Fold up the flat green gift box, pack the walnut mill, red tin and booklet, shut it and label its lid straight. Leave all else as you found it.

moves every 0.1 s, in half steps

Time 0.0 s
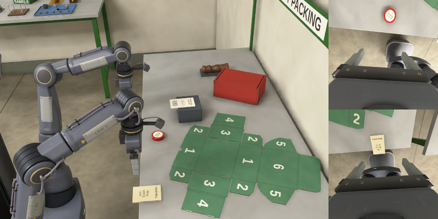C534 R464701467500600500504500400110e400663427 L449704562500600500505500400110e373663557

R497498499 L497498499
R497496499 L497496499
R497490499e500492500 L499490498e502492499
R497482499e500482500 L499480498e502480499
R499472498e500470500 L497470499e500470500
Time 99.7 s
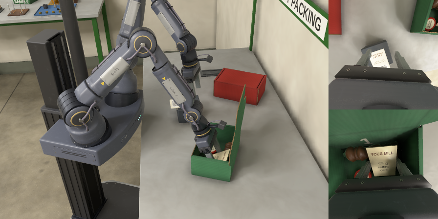C534 R537741507539591486467500406074e472622528 L522712589516598494467500406069e471597626

hold
hold
hold
hold
hold
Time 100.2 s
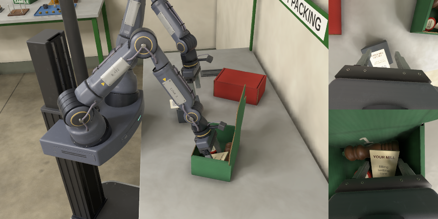C534 R537742508539591487467500406084e473622528 L522712589516598494467500406069e471597626

hold
R497498499
hold
R497498497
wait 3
R494476502 L521482481503522503461
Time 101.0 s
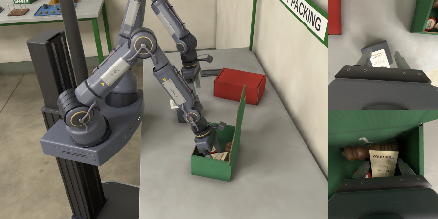C534 R537741507539591487467500406084e473622527 L523712589516599494466500406069e471597626

R489450504500498500500 L547466462506546504500
R484422503 L565456448508564506500
R480406498499496503460 L570452444509572508500
R477398482498484507460 L572450443511574509500
R475404462496468514460 L573450445511574507500
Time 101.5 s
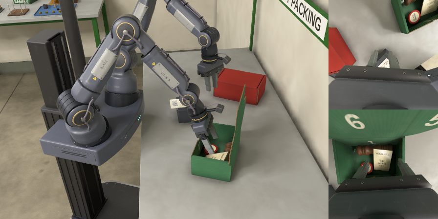C534 R532720506537592489475498403084e460609526 L540700575505600496419502441030e483602622

R472416433497448522500 L571452441509574508500
R470426415495434529500e468470388 L572454443508572506500
R469430403493426532500e476484394 L571464441506570504500
R470434407493426532500e485498414 L566474445504564501500
R471434409495426529461e492506431 L563484446503562501500
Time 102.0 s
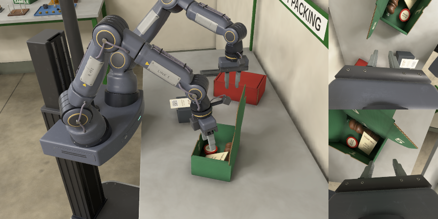C534 R525701484515599500535495407048e451602501 L559691561499600500400499499030e500613612

R476436413495428529500e504514446 L559490447500560500500
R499446433495428523500e523522461 L549502449500550500500
R528462455495430516500 L535512457499538498500
R558478483497434509500 L517512476499520498500
R575488499499436504500 L506504492
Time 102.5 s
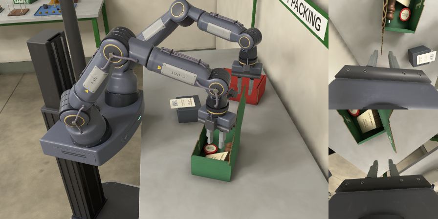C534 R532690471499600500583501445030e457608492 L568693550499600501405499532030e509624601

R573502512500444500500
R557514515500458500500 L496498501500500500500
R531512513500476500500
hold
R501498502 L498498501
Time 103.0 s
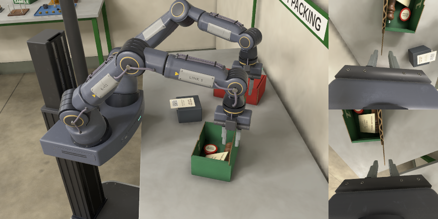C534 R542692473498600500595502468030e468617491 L568692550499600501405499533030e509624601

hold
hold
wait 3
R497498503
hold
hold
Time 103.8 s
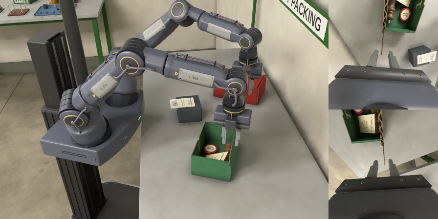C534 R542692474499600500595501468030e467617491 L568692550499600501405499532030e509624601

hold
R499520498 L497518499
R499540496500500500495 L497538499500500500495
R499548496 L497548499
R497540499 L497540499
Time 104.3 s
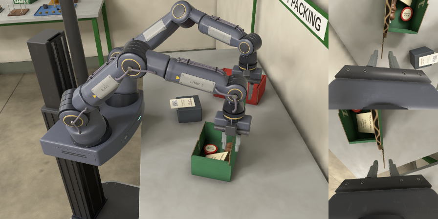C534 R542699473498600500595502468030e469619490 L568699550499600501405499532025e511625601

R498530501 L498528501500500500495
R496520501500500500495 L496520501
R498508501 L498510501500500500495
R498502501499500498495
L498498501499498498495
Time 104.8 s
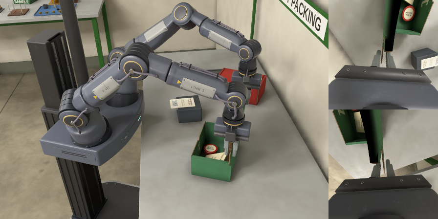C534 R542704473499600500595501468015e470620490 L568704550498600501405498532015e512627601

R498496501500500500495
L498498501500500500497
R498498501500500500497
L498498501500500500497
R498498501500500500497
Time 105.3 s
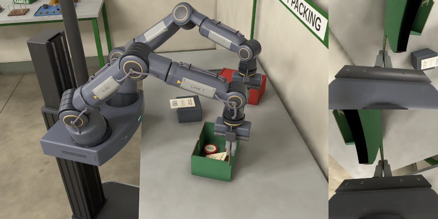C534 R542704473499600500595501468004e470620490 L568704550499600500405499532003e512627601

hold
R496498499500502500500 L496498501500498500500
R490498501500512500500 L492498502500490500500
R485498505500524500500 L485498505500476500505
R478498509499540498505 L477498505500460500500
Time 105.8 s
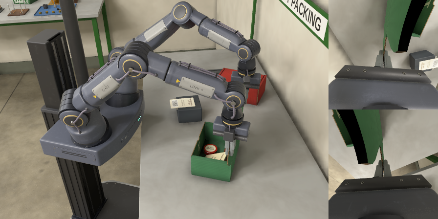C534 R541704474499600500592501460002e469619491 L567704550499600500403499524003e511626601

R473498515500552500500 L470498503500448500500
R471498520500562500500 L465498501500438500500
R472498524500568500500e490482533 L461498498500432500500
R473498528500570500500 L462498493500430500500
R478498530500568500500 L465498488500432500500
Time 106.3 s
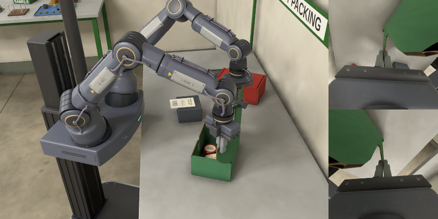C534 R535704479500600500558500419003e465613497 L559704550500600500404500471003e505619602

R483498533498566501500 L467498483502432499500
R486498534498568501500 L467498481502432499500
R488498535500568500500 L470498478500432500500
R492498534500564500500 L474498477500436500500
R496498535500562500500 L479498473500438500500
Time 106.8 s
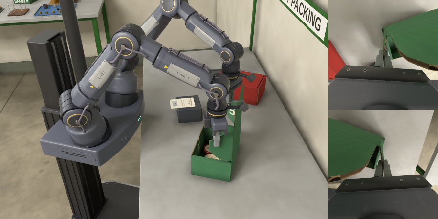C534 R532704487500600500502500400003e463610506 L552704545500600500437500422003e500614597

R502500531500558500500 L481498475500442500500e495498478
R502500527500550500500 L486498477500450500500
R503500522499540498500 L488500481499460498500
R495504516497526490500 L486504490495474491500
R487510513494512481500 L482510497492486482500
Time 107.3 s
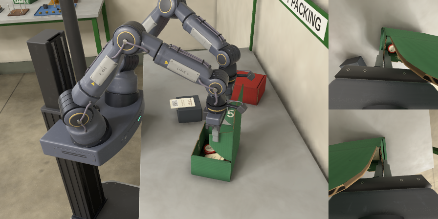C534 R532704493502600499463500407003e463610513 L548704540502600499473500404003e498612593

R478518509490504470500e457468524 L477518505490496470500
R473526509488500462500e452466526 L473524509488498462500
R471530509487500460500 L471528509486500458500
R473530509488500462500 L475528508487500460500
R477530507488500464500 L479530507488500464500
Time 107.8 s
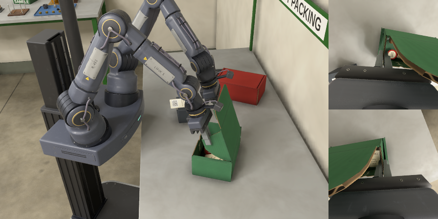C534 R527709495530595490462502408003e452602519 L543710542531595490475498403003e485603593

R483526506490500470500 L482524504491500471500
R490516503494500483500 L488514502494500483500
R496506499498500494500
hold
hold
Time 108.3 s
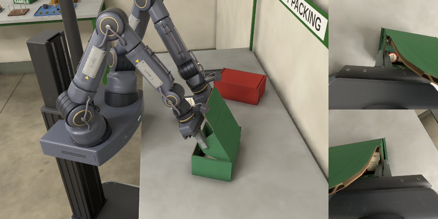C534 R524714496547587484462503407003e450601520 L540714543547587484474497404003e477600584

hold
hold
hold
L499498498
hold
hold
hold
R498498501500500500500
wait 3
R498498501500500500519 L498500501500500500490
hold
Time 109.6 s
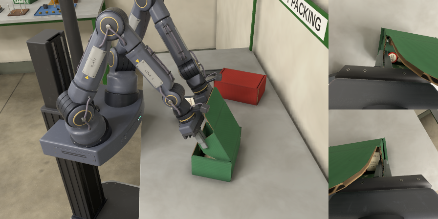C534 R524714496547587484462503407003e450601521 L540714542546587484474497404003e477601584

hold
hold
hold
hold
R494492502
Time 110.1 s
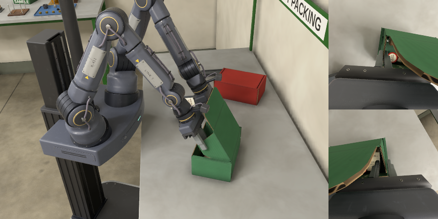C534 R524713496547587484462503407022e450601521 L540714542546587484474497404003e477601584

R485476505
R475460502
R467454490
R465458469502500499500
R461468443
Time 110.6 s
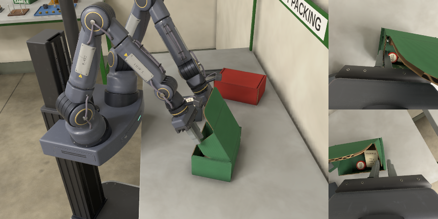C534 R518704493547587485462504407022e440596519 L540714542547587484473497404003e477601584

R463480430509500501507
R469486436527500504500
R480486452541498504500e461502367
R488482468551498502500
R493482485555498501500
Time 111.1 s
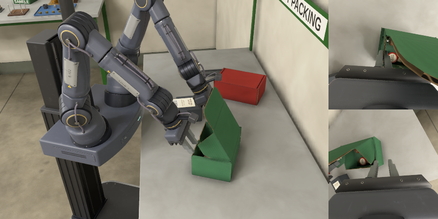C534 R512701480545589508463527411029e430595491 L540714542547587484474497404003e477601584

R497482490558498502500
R496480489571498504500
R496476487582498505500
R498470486587498508500
R499468490586500512500
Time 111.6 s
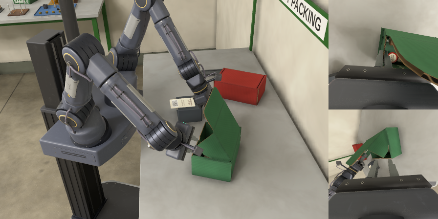C534 R512694477541564565462577449029e436604473 L540714542546587484474497404003e477601584

R501470502581502522500
R504472511579504531500
R508472518577504538500
R511470522579504542500
R516472529570504542500
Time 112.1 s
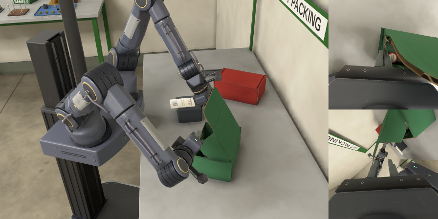C534 R514686479533517593437577508029e448620460 L540714542546587484474497404003e477601584

R521476538560504542500e537540490
R528480554539502538500
R533486569524502534491
R532490572512502525500
R527496563505500515500
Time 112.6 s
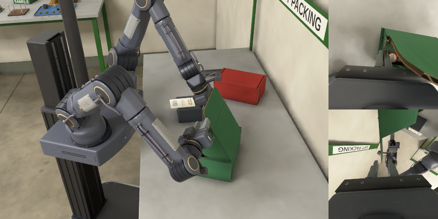C534 R522682494533500595419551528029e455624461 L540714542546587484474497404003e477600584

R520498555502500508500
R516498549501500502473 L498500501500500500520
R507498529
R502500512
hold
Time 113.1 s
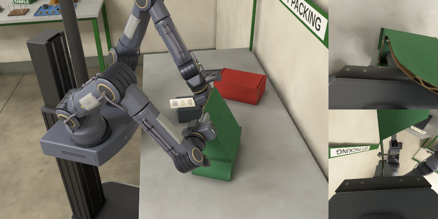C534 R525682501533500594418550529002e457623464 L540714542546587484474497404023e477601584

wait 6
L499498503
L499498504
hold
hold
hold
L487478506
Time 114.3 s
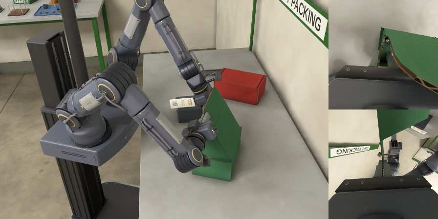C534 R525682501533499594418550529002e457623464 L540714543546587484474497404023e477601584

L477458514
L478448528
L486456547
L501466569501498502500
L512474584500496506540
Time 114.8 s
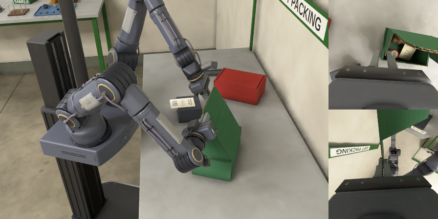C534 R525682501533499594418550529002e457623464 L537703551546587484474497404023e472595599

L513476586503488522540
R495502504497500499500 L504472572507482535540
R483510507494500487500 L496468552510486543540
R466522513489500472500 L490468535513494540500
R449542517482500449500 L490476514516518522500
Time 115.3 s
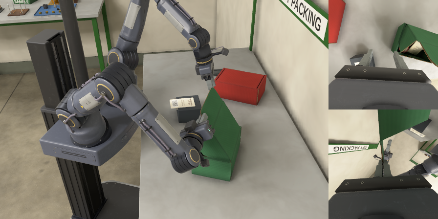C534 R523683502533499594422555528002e456623464 L538697567524597493484497401062e475597614

R437560520475500428500e499514484 L494484500518542505500
R437576520467498412500 L495488491518558490500
R443586518462500397500 L498488488518566486500
R460586513461500391500 L498488486518568484500
R475580508460500389500 L498488486518570484500
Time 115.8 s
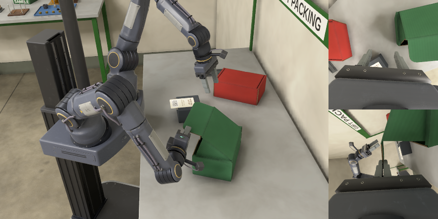C534 R508702507533499595488599505002e457631457 L537693566525597499441515421066e474596614

R490576503459500387500e515566468 L496488487519574481500
R503566497462500390500e512564473 L496488487519574481500
R517546494466502402500e508552479 L497488484519572481500
R525526492471502417500e503536484 L498490486518572484500
R530500490478502438500 L495488485518568484500
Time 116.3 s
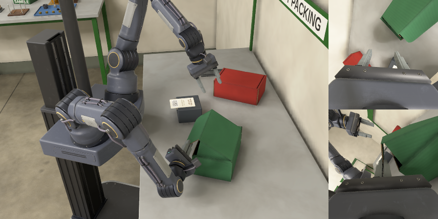C534 R509717507532500595563574478002e459645450 L537691562538593495411534469066e471595617

R530486490486500456500 L495488485518568484500
R513476496499500498500 L494488483516566484500
R492470502513500540500 L496490487515558487500
R481458506526500574500 L495492491510538491500
R478450509532500593500
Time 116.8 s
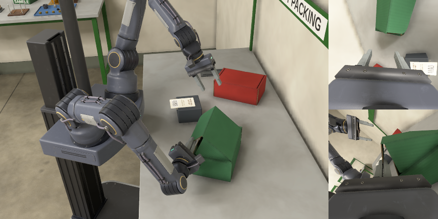C534 R512711506533500594560577479002e458641451 L536688558544588485416547528066e469595620

R483446507533498595500e495446529
R490450503530498585524e497454530
R496468501517498553500 L499500503500500500500
R498486501507498521500
hold
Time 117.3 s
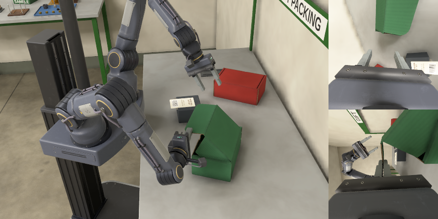C534 R510701506533500594506600498007e456631456 L536688558544588484417547529066e469595620

hold
R499500503
R497500499
R491500480
R485500459499500498500
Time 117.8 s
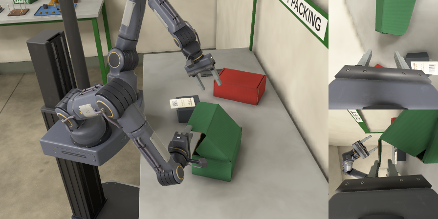C534 R510702505532500595506600498026e456632456 L536688558544588484416547529066e469595620

R483502449494496496500
R485504452486492490540
R496510468472482478500
R507518481460474467500
R515524489449466460500
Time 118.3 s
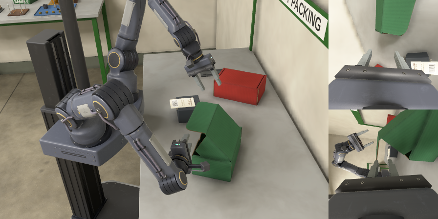C534 R508704495523513596521596482035e455631455 L536688558544588484417547529066e469595620

R518528490442462456500
R518528490441462454500
R517526488441462454500
R520526485438462453500e507462546
R522526483438460453500
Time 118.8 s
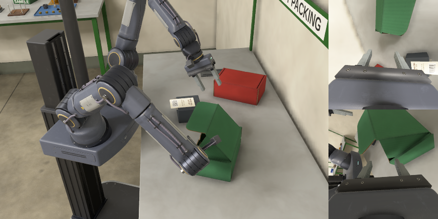C534 R513711491506557582566559454066e457624464 L536688558544588484417547529066e469595620

R524524482441462454500
R525524481441462454500
R525522481444466457500
R524518484450468462500
R515510489467480475500
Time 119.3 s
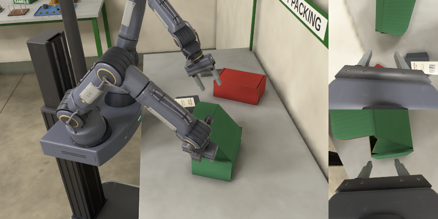C534 R520718486512587548593506465066e455615474 L536688558544588484416547529066e469595620

hold
R499500498497500499500
hold
R499500504 L496498495
R500508513 L488498470
